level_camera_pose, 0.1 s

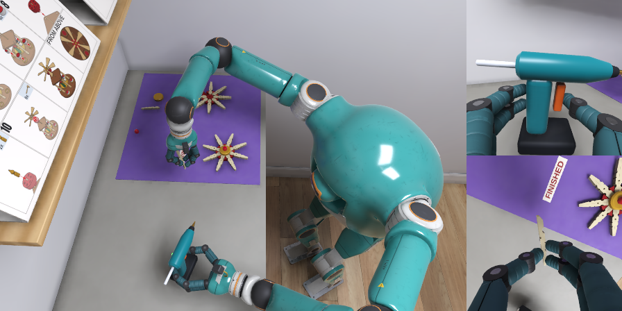R -163 929 621, -8 100 -1, 92 8 38, 1, tips 0 -9 145, 12 9 147, -12 8 146. L -145 952 313, -92 8 38, 38 1 92, 46, tips 0 33 146, 12 -30 146, -12 -31 146. Base. Camera 1067, -1 82 57, 100 1 0
R459732405492600499592508538001t500500500i500500500m500500500 L464738328408508538538501592046t500500500i500500500m500500500 B500500500

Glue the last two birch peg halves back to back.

R452735418490600499599510505000t500507496i500493497m500494497 L464738328408508538538501592031t500494499i500504500m500504500
